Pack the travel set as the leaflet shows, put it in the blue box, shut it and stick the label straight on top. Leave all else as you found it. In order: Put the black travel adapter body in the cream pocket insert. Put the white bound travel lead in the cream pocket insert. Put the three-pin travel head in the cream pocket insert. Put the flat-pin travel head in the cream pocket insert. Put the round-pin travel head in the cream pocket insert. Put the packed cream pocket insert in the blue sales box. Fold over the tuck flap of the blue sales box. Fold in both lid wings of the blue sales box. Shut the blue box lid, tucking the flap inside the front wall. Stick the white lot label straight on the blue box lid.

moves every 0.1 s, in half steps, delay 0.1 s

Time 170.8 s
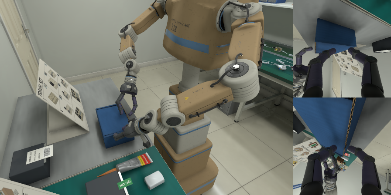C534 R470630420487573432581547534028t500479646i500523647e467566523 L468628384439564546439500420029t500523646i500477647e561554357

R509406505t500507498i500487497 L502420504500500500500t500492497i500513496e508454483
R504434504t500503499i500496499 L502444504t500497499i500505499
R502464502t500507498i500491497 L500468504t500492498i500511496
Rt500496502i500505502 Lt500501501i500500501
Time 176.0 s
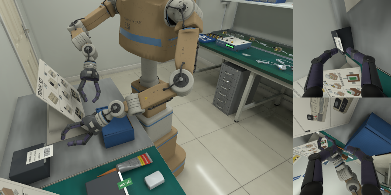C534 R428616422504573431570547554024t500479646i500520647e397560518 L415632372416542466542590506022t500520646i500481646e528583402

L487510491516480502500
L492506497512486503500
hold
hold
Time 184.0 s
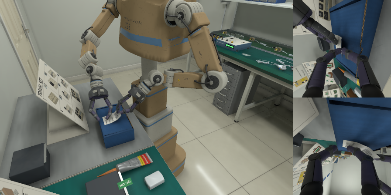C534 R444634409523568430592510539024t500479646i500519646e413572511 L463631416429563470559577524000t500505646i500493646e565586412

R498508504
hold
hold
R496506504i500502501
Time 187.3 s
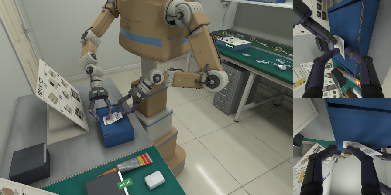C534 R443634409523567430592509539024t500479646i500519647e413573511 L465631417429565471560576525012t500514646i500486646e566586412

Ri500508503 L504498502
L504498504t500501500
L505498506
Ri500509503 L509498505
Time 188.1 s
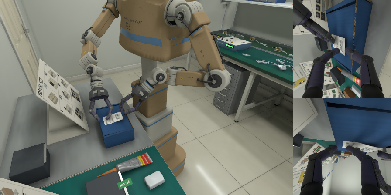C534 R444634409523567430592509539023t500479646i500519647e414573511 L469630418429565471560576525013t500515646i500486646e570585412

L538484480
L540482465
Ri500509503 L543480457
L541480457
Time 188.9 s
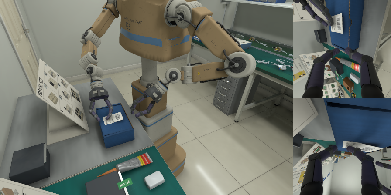C534 R444634409523567430592509539024t500479646i500520646e414573511 L483624406430565471560576525013t500515646i500486646e581562399

hold
hold
R500504504i500510504 L500496502500502500500t500512500i500488500
R500498504 L502492502500506500500t500523500i500476500
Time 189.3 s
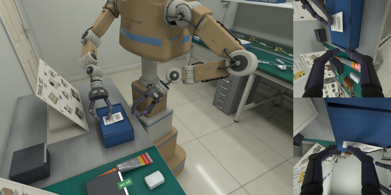C534 R443634409523567430592509539024t500479646i500520647e413573511 L483624406429565471560576525016t500517646i500484647e581562399

R507490507 L504486504500512500500
R515484508 L507482505500516500500
R524486513i500504501 L511476507500520500500
R530492517i500494498 L511474509500522500500
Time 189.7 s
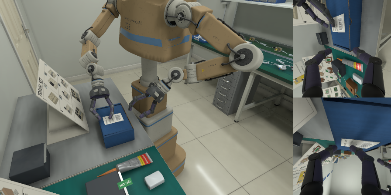C534 R446632410522568430592510539033t500479646i500529650e413573512 L485621406427565479562576518059t500538646i500463647e582553395

R526502515i500492497 L511472509500524500500
R517510510i500492497 L511472507500524500500
R509512505 L511476505500522500500
R502510504 L508482503500518500500
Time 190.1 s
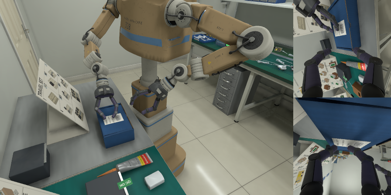C534 R450634412522568430592510539025t500479646i500521647e414575513 L487616407424565491564576508060t500538646i500462647e584540393

L506486503500514500500
R498502504 L504490504500508500500
R500492504 L502494504500504500500
R505484506 L500496504
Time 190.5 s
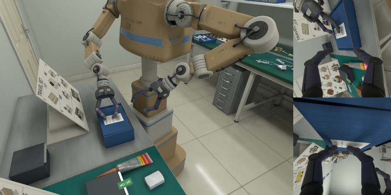C534 R450634412522568430592510539024t500479646i500520647e414575513 L488614407424565497565576503060t500538646i500462647e584536393

R517482510
R528488515
R532498517
R528504515
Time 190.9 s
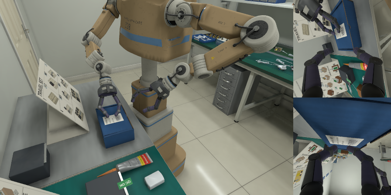C534 R455632414522568430592510539024t500479646i500520647e414576514 L488614407424565497565576503060t500538646i500462647e584535393

R515510508
R504514504
R500512504
R500508504
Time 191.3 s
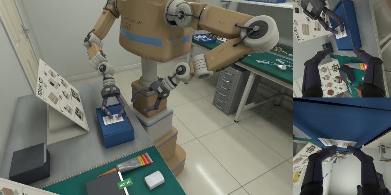C534 R457634415522568430592510539024t500479646i500519646e416577514 L488614407424565497565576503060t500538646i500462647e584536393

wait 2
Ri500502501
hold
Rt500494500i500510501
R496502504t500482500i500524501
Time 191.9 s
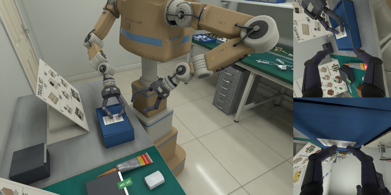C534 R458635415523567430592509539023t500479646i500519646e416577514 L488614407424565497565576503060t500538646i500462647e584536393

R498496504i500528501
R501484508500500502500i500529501
R499474512i500522499
R495456523i500503499
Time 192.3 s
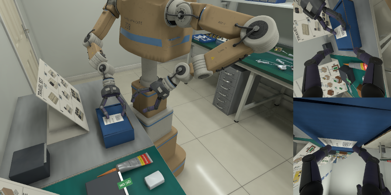C534 R457633415522568430592510538066t500462646i500545647e414577515 L488614407424565497565576503060t500538646i500462647e584536393

R490442533i500493500
R483430548i500489501
R482426556
R482430558
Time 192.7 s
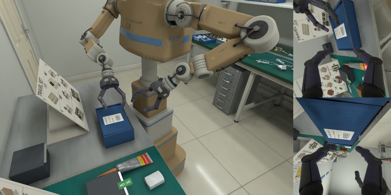C534 R454620423522568430592510538063t500461646i500541646e406575521 L488614407424565497565576503060t500538646i500462647e584536393

R481440550
R486456540
R491470527
R496482515
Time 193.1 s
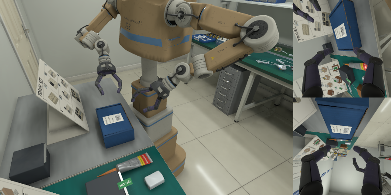C534 R451609433522568430592510538060t500461646i500538647e400571525 L488614407424565497565576503060t500538646i500462647e584535393

hold
hold
hold
hold
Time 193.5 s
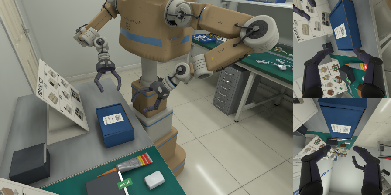C534 R451608434522568430592510538060t500461646i500538647e400571525 L488614407424565497565576503060t500538646i500462647e584535393

hold
hold
hold
hold
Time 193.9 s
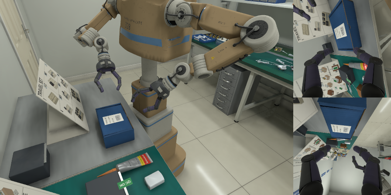C534 R451608434522568430592510539060t500461646i500538647e400571525 L488614407424565497565576503060t500538646i500462647e584535393

hold
hold
hold
hold
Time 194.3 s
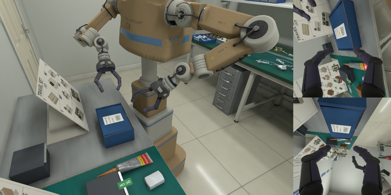C534 R451608434522568430592510539060t500461646i500538647e400571525 L488614407424565497565576503060t500538646i500462647e584535393

done
